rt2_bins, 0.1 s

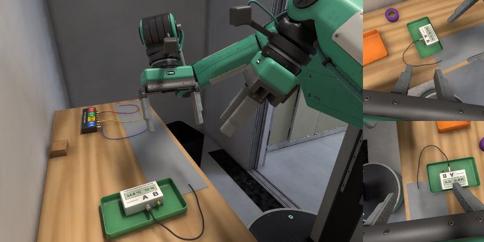R 540 -99 168, 2 50 -87, 100 2 3, 105. L 493 34 222, 47 -25 -85, -52 -85 -4, 40. Camera 710 340 404, -35 -83 -44, -92 39 0

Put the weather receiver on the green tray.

0 126 128 130 128 128 128 11 128 128 128 128 128 128 163
